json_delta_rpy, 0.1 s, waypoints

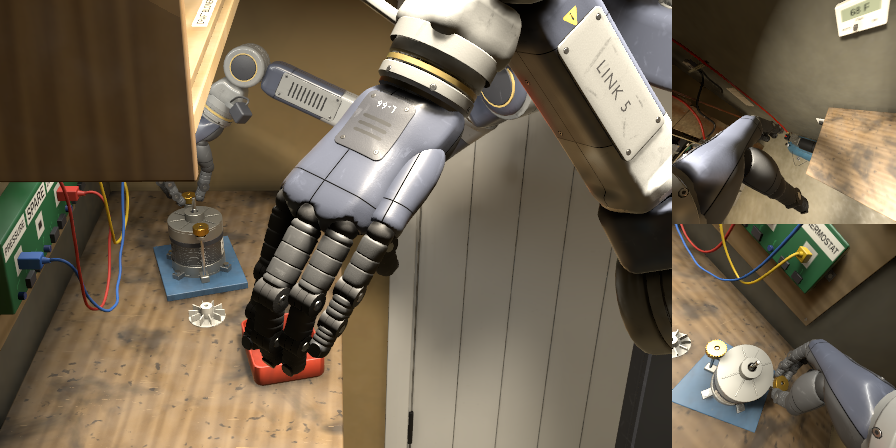R 432 -610 977, -1 1 -100, 97 -24 -2, 16, tips 16 31 124, 24 61 126, 7 62 125, -10 40 62, -21 39 56. L 626 279 1353, 4 -9 -100, -93 -36 -1, 96, tips 15 12 123, 21 -106 124, 4 -106 125, -13 -107 122, -28 -104 102. Base. Camera 851 721 1678, -40 -78 -48, -89 46 0

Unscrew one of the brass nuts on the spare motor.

{"right": {"position": {"x": 1.1, "y": -0.9, "z": 0.9}, "rotation": {"roll": 0.2, "pitch": -0.6, "yaw": 38.7}, "grip": 0.01, "thumb": {"thumb_x": -0.1, "thumb_y": 15.9, "thumb_z": -4.9}, "index": {"index_x": -1.5, "index_y": -8.0, "index_z": -2.5}, "middle": {"middle_x": -0.9, "middle_y": -6.5, "middle_z": -2.6}, "ring": {"ring_x": 0.0, "ring_y": 0.0, "ring_z": -2.5}, "little": {"little_x": 0.5, "little_y": 1.0, "little_z": -1.9}}, "left": {"position": {"x": 0.9, "y": -0.7, "z": -0.2}, "rotation": {"roll": 0.3, "pitch": 0.0, "yaw": -0.1}}, "base": {"forward": 0.5, "left": -0.3, "turn_left": 0.0}}
